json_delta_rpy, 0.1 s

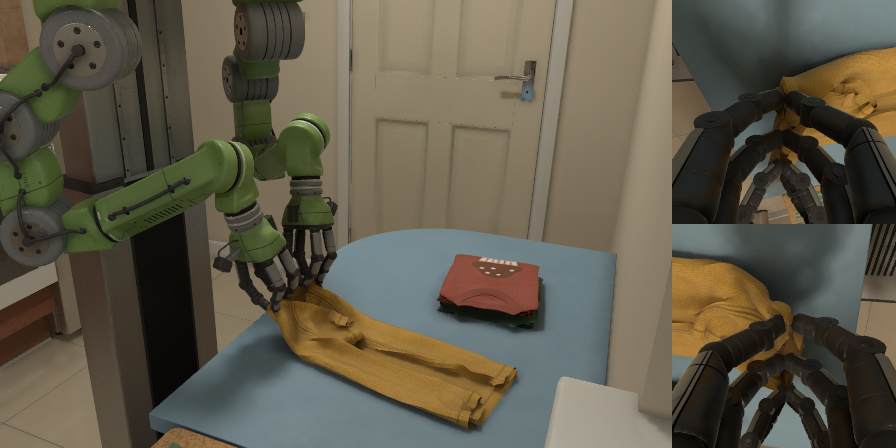R 269 -38 77, 19 24 -95, -98 0 -20, 1, tips 18 -4 148, 18 13 147, -18 5 147, -18 -5 147. L 269 53 78, 19 -24 -95, 98 0 20, 0, tips 18 8 148, 18 -8 148, -18 -6 147, -18 4 148. Base. Camera 861 -765 574, -51 78 -36, 84 55 0

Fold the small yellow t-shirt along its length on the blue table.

{"right": {"position": {"x": 8.0, "y": 0.1, "z": 9.7}, "grip": 0.00}, "left": {"position": {"x": 7.6, "y": -0.4, "z": 10.2}}}
